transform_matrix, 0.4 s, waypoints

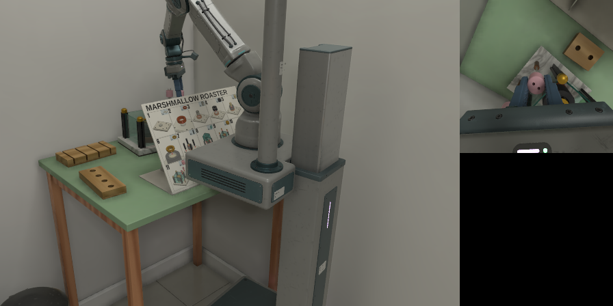R 560 -156 211, -12 -7 -99, -52 85 0, 26. Base. Camera -640 1029 617, 57 -73 -37, -78 -62 2
matrix: -0.844 -0.522 -0.122 0.560 -0.517 0.853 -0.071 -0.156 0.141 0.003 -0.990 0.211; gripper: 0.026
base: 0.000 0.000 0.000

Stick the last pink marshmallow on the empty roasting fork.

matrix: -0.843 -0.523 -0.122 0.560 -0.519 0.852 -0.069 -0.157 0.140 0.005 -0.990 0.198; gripper: 0.024
